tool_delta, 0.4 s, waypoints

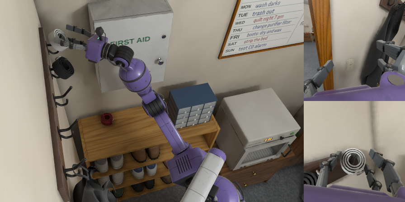R -296 766 906, -96 -11 26, 21 36 91, 82. L 80 1103 73, -96 7 26, 22 -35 91, 128. Camera 1601, 5 78 62, 100 -7 0

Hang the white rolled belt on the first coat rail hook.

R483500506500500500490 L500500500
